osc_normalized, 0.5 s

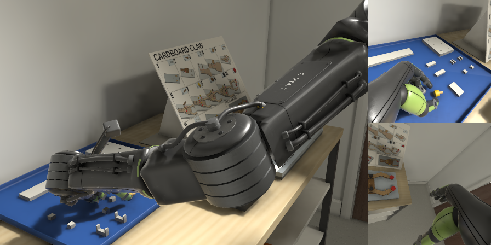R 379 -138 363, 0 0 -100, 100 0 0, 96, tips 15 -12 123, 21 106 124, 4 106 125, -13 107 122, -28 104 102. L 301 578 27, 26 -66 -71, -93 -37 0, 12, tips 15 -27 124, 15 -66 125, 6 -43 74, -10 -40 66, -22 -39 60. Base. Camera -465 675 450, 90 -28 -33, -29 -96 0

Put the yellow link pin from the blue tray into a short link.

[0.000, 0.000, 0.000, 0.000, 0.000, 0.000, -1.00, 0.000, 0.000, 0.000, 0.000, 0.000, 0.000, 0.000, 0.000, 0.000, 0.000, 0.000, 0.000, 0.000, 0.000, 0.000, 0.020, -0.057, -0.051, -0.005, 0.002, -0.002, 0.75, 0.000, 0.000, 0.000, 0.000, 0.000, 0.000, 0.000, 0.000, 0.000, 0.000, 0.000, 0.000, 0.000, 0.000, 0.000, 0.000, 0.000, 0.000]
